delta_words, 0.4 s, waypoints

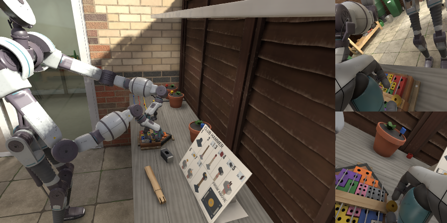R -84 747 1139, -1 100 1, 100 1 -10, 17, tips 24 32 134, 25 84 136, 8 54 93. L -115 713 1313, 0 100 1, 56 0 83, 18, tips 24 -31 133, 25 -86 135, 9 -54 93. Base. Camera 1571, 1 42 91, 100 -2 0

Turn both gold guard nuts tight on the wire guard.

R right 0 close 1t500500500i500500500m500500499 L down 8 near 1 tipaway 0 open 1t500501500i500500500m500500500 B500500500
